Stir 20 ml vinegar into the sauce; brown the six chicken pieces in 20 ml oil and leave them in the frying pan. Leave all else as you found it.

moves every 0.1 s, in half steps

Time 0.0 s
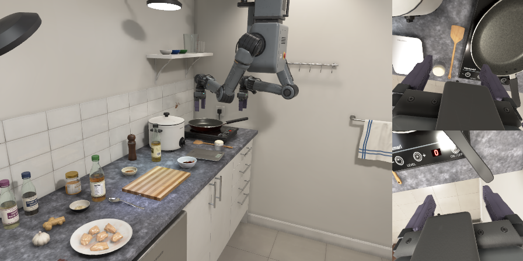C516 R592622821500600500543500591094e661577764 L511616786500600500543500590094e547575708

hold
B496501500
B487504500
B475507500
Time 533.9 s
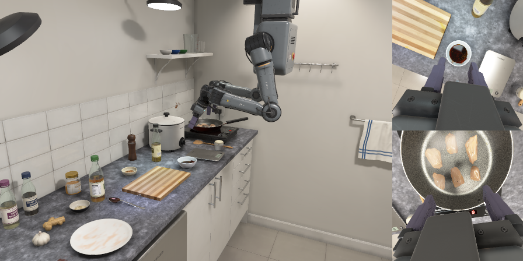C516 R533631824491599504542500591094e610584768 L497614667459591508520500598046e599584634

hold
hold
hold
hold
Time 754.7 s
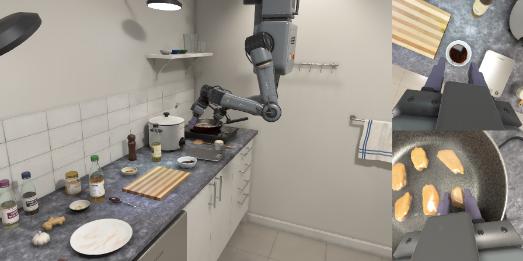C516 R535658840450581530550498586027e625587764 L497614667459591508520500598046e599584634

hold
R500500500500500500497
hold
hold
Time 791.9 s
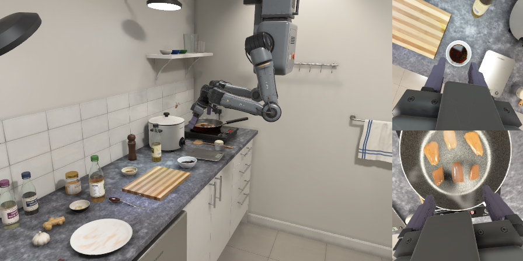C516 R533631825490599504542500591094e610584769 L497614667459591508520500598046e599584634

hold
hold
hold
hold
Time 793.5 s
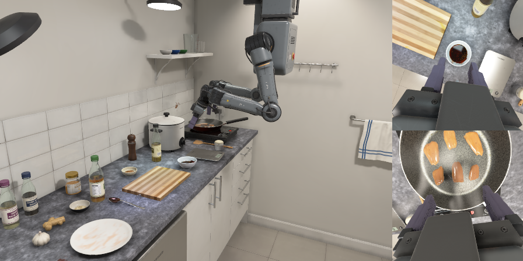C516 R533631825490599504542500591094e610584769 L497614667459591508520500598046e599584634

hold
hold
hold
hold
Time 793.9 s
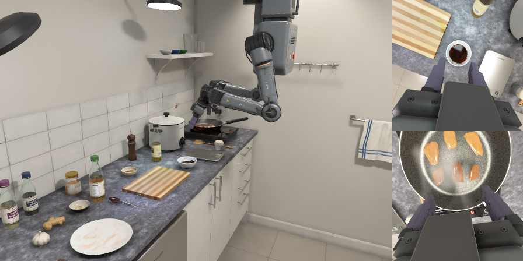C516 R533631825490599504542500591094e610584769 L497614667459591508520500598046e599584634

hold
hold
hold
hold
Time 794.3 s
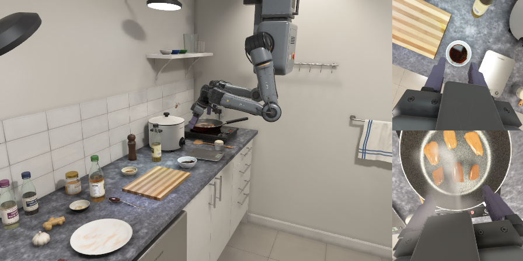C516 R533631825490599504542500591094e610584769 L497614667459591508520500598046e599584634

hold
hold
hold
hold
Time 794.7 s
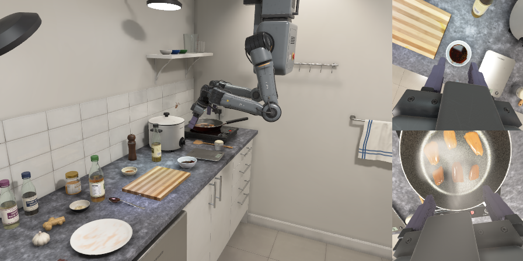C516 R533631825490599504542500591094e610584769 L497614667459591508520500598046e599584634

hold
hold
hold
hold
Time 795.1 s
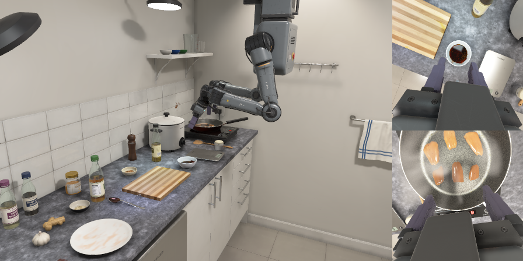C516 R533631825490599504542500591094e610584769 L497614667459591508520500598046e599584634

hold
hold
hold
hold
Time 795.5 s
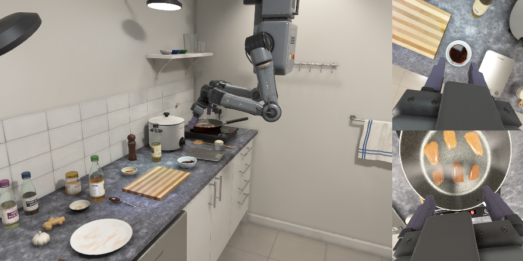C516 R533631825490599504542500591094e610584769 L497614667459591508520500598046e599584634

hold
hold
hold
hold
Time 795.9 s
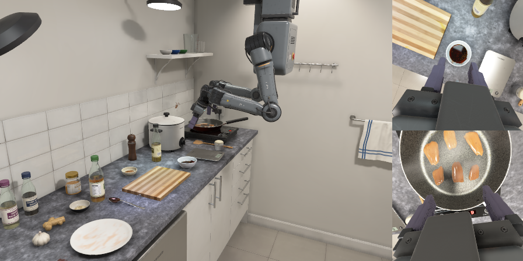C516 R533631825490599504542500591094e610584769 L497614667459591508520500598046e599584634

hold
hold
hold
hold
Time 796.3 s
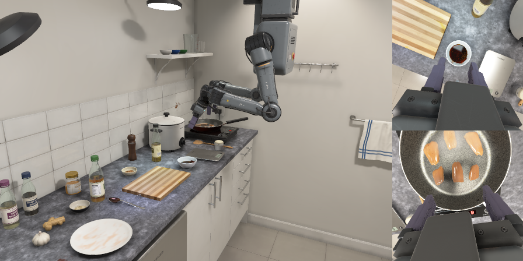C516 R533631825490599504542500591094e610584769 L497614667459591508520500598046e599584634

hold
hold
hold
hold
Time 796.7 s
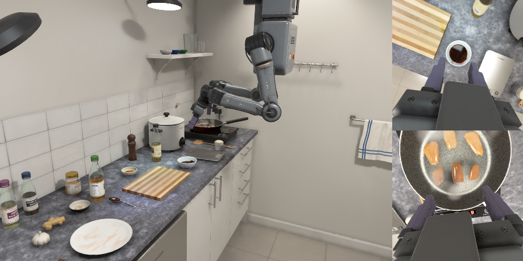C516 R533631825490599504542500591094e610584769 L497614667459591508520500598046e599584634

hold
hold
hold
hold
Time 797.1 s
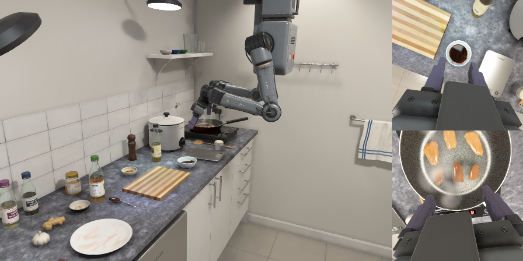C516 R533631825490599504542500591094e610584769 L497614667459591508520500598046e599584634

hold
hold
hold
hold
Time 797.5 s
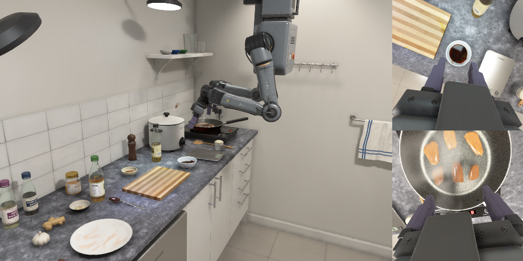C516 R533631825490599504542500591094e610584769 L497614667459591508520500598046e599584634

hold
hold
hold
hold
